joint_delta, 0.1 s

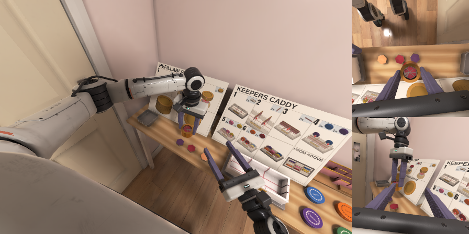R joints -10 27 -33 113 -60 4 -104, 444 -16 141, 74 67 0, 67 -74 0, 90. L joints 72 27 -77 85 73 -93 -130, 509 132 114, 0 1 -100, 8 100 1, 59. Torso joints 383. Base. Camera 143 32 592, 63 28 -73, 40 -92 0

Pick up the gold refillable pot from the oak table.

R518487491480498500499500 L513441505510506471565486 B500500500
